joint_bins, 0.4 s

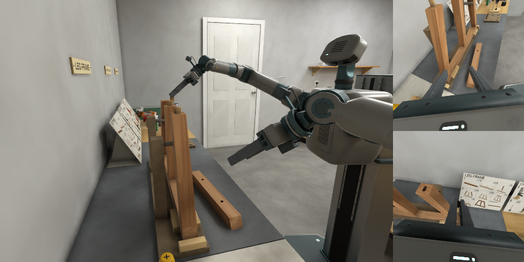R joints 123 48 -106 91 -94 55 34, 800 -285 405, 74 19 -64, 25 -97 0, 9. L joints 96 86 -78 129 -80 53 -2, 537 325 280, 56 -52 -64, -71 -70 -6, 68. Torso joints 595. Base. Camera 664 898 514, 0 -97 -26, -100 0 -1

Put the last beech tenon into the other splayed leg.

130 101 135 107 132 137 134 0 128 128 128 128 128 128 128 136 128 128 128 128
